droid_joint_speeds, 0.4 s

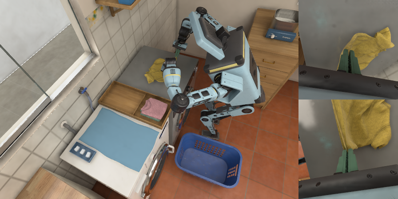R joints 139 43 -89 123 -83 75 -4, 455 -104 958, 21 28 -94, 98 -11 18, 3. L joints 136 46 -87 118 100 -76 -22, 479 124 960, 17 -31 -93, 98 -6 20, 3. Torso joints 321. Base. Camera 244 1070 2023, 24 -53 -82, -95 -28 -10

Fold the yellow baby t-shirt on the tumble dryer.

[-0.09, -0.03, -0.05, 0.17, 0.02, 0.03, 0.18, 0.99, -0.09, 0.03, -0.05, 0.20, 0.02, -0.05, 0.14, 1.00, 0.000, 0.000, 0.000, 0.000]
